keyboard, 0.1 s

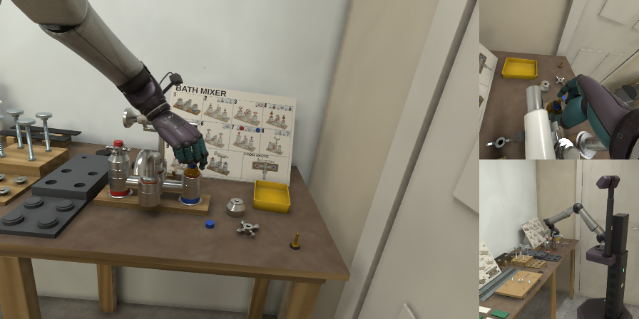R -82 280 660, 20 95 25, 84 -4 -54, 24, tips 15 20 124, 15 74 125, 6 43 74, -10 40 66, -22 40 59. Base. Camera 407, 4 36 93, 99 -12 0

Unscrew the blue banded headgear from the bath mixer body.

-
